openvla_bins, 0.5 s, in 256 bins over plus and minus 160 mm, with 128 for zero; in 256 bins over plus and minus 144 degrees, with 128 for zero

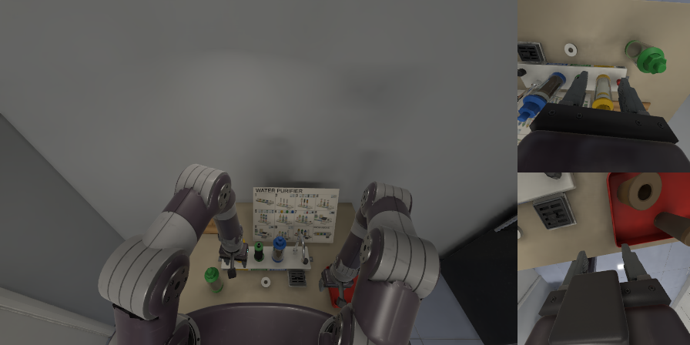R 282 451 792, 1 72 69, 100 1 -2, 63. L -87 346 781, 0 71 70, -99 -9 10, 56. Base. Camera 1011, 0 -71 -70

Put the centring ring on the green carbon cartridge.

37 142 144 128 122 122 172 58 137 118 128 124 124 152 128 128 128
